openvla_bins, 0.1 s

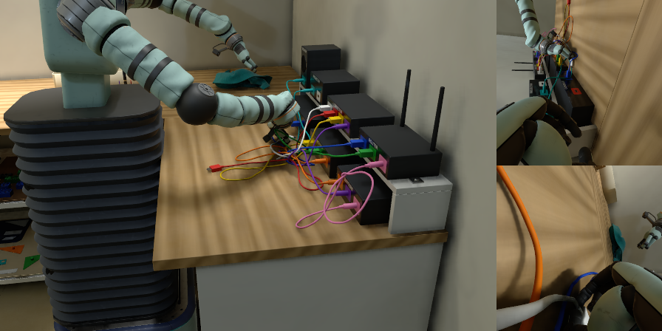R 107 -73 1394, 41 65 64, -45 -46 76, 0, tips 14 30 90, 16 46 92, 5 36 62. L 25 -344 1699, 61 64 46, -23 -41 88, 8, tips 14 -25 90, 15 -54 92, 6 -37 62. Base. Camera 531, -2 -90 -43

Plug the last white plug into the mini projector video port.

128 128 128 128 128 128 1 129 132 126 129 126 126 128 128 127 128 128 128 128 128 128 24 128 128 128 128 128 128 128 128 128 128 128 128
